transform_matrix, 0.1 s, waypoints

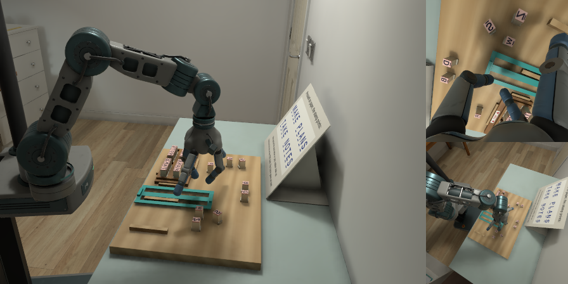R 523 -103 103, -1 1 -100, -80 60 1, 25, tips 0 -22 158, 124 0 139, 0 22 158, -124 0 138. Base. Camera 427 -978 635, 13 89 -43, 99 -12 3
matrix: -0.602 -0.799 -0.005 0.523 -0.799 0.602 0.006 -0.103 -0.002 0.008 -1.000 0.103; gripper: 0.025; thumb: 0.000 -0.022 0.158; index: 0.124 0.000 0.139; middle: 0.000 0.022 0.158; ring: -0.124 0.000 0.138
base: 0.000 0.000 0.000

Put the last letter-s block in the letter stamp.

matrix: -0.645 -0.764 0.001 0.533 -0.764 0.645 0.000 -0.138 -0.001 -0.001 -1.000 0.103; index: 0.124 0.000 0.138
base: 0.000 0.000 -0.001
